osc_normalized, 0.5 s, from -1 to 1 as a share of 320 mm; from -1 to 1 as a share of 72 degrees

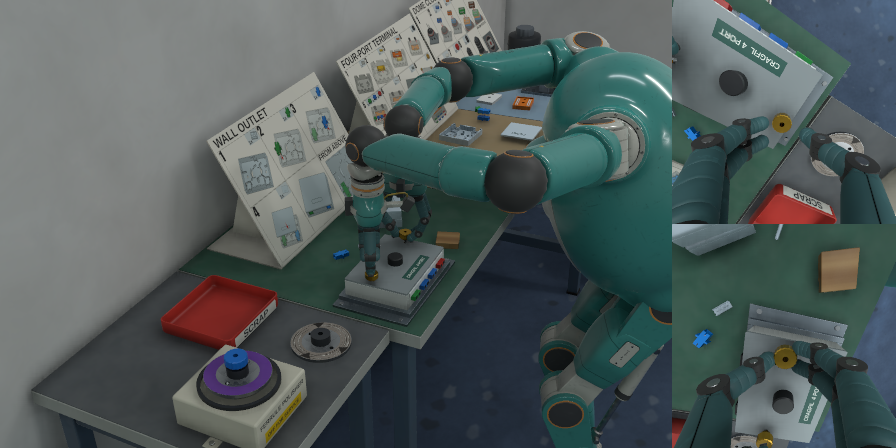R 423 212 77, 1 0 -100, -100 4 -1, 17, tips 0 -18 145, 12 17 147, -12 15 146. L 469 360 98, 0 0 -100, -18 98 0, 33, tips 0 26 145, 12 -25 147, -12 -24 147. Base. Camera 231 1688 955, 19 -85 -50, -98 -19 -5

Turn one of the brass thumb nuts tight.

[0.000, 0.002, -0.018, 0.000, 0.000, 0.000, 0.97, 0.000, 0.000, 0.000, 0.000, 0.003, 0.004, 0.000, 0.000, 0.000, 0.000, 0.000, 0.000, 0.000, 0.000, 0.000, 0.49, 0.000, 0.000, 0.000, 0.000, 0.000, 0.000, 0.000, 0.000, 0.000, 0.000, 0.000, 0.000]
